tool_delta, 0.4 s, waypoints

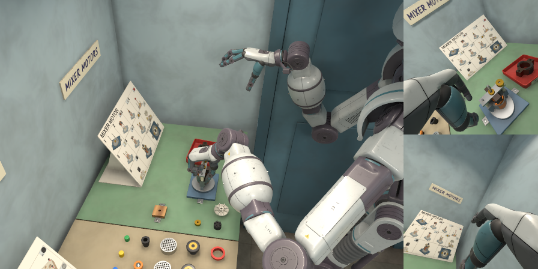R 150 733 1276, -57 81 10, -74 -57 36, 119, tips 21 -14 152, 30 130 154, 6 130 154. L 13 1008 988, -1 100 0, 93 1 -36, 20, tips 21 -30 153, 23 -86 155, 9 -54 92. Base. Camera 1156, 1 63 77, 100 -1 0

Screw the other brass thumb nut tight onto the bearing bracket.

R500500500500500500500t500500500i500500500m500500500 L388529593499500479501t500500500i500500500m500500501 B500500500
